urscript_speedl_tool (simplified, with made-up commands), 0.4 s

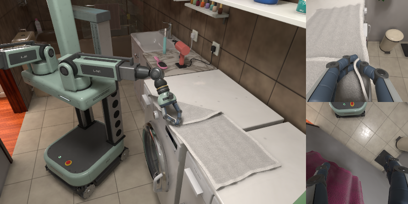R -838 570 580, 0 100 0, 84 0 -54, 126, tips 0 -75 146, 12 74 147, -12 74 147. L 110 623 736, 35 71 -61, -92 15 -36, 0, tips 0 3 145, 12 -6 148, -12 -9 145. Camera 1497, 0 57 82, 100 -1 0

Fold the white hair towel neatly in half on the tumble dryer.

right: speedl(in_tool([0.000, 0.000, 0.000, 0.00, 0.00, 0.00]), a=5)
right: rq_move(0)
right: set_thumb([0.000, 0.000, 0.000])
right: set_index([0.000, 0.000, 0.000])
right: set_middle([0.000, 0.000, 0.000])
left: speedl(in_tool([0.033, -0.021, -0.046, 0.00, 0.00, 0.00]), a=5)
left: rq_move(255)
left: set_thumb([0.000, 0.000, 0.000])
left: set_index([0.000, 0.000, 0.000])
left: set_middle([0.000, 0.000, 0.000])
